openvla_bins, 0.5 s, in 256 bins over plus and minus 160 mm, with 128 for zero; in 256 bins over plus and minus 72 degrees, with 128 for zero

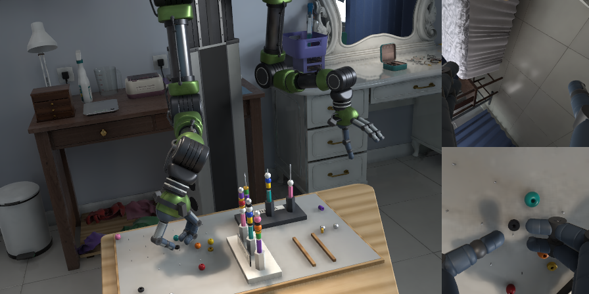R -106 248 1168, 9 93 36, 73 -31 61, 23, tips 0 -21 130, 12 19 131, -12 19 131. L 470 -2 1537, 45 86 -23, -34 40 85, 126, tips 0 75 145, 12 -74 147, -12 -74 147. Base. Camera 670, -9 -93 -37

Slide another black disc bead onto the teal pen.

128 130 129 128 128 128 33 128 132 128 128 124 128 128 125 128 128 128 128 128 128 128 255 128 128 128 128 128 128 128 128 128 128 128 128
